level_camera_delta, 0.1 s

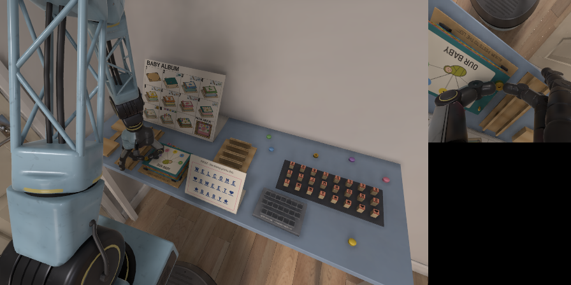R -308 694 572, -3 100 -1, -99 -3 -13, 12, tips 0 -19 157, 30 94 176, 0 16 160, -30 94 176. Base. Camera 1540, -3 73 68, 100 4 0

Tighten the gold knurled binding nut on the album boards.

R500497499500501500502t500499500i500500500m500500500r500500501 B500500500
